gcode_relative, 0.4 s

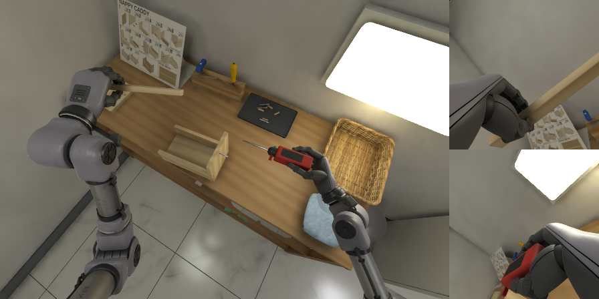R 442 -213 1049, 41 91 -3, 91 -41 0, 35, tips 15 20 125, 23 71 125, 5 71 125, -13 70 121, -32 65 109. L 583 281 1202, 70 -1 -71, -70 14 -70, 8, tips 15 -35 124, 21 -58 125, 5 -58 125, -12 -58 121, -30 -57 108. Base. Head 0 66. Camera 220 0 1609, 41 0 -91, 0 -100 0

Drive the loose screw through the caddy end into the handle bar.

T1 G91 G1 X9.7 Y0.9 Z-50.4 A0.0 B0.0 C0.0 S20.3
T2 G91 G1 X2.9 Y-24.0 Z-87.5 A-0.1 B5.7 C-8.0 S0.0
T2 M100 (little) 0.0 -1.1 -0.3
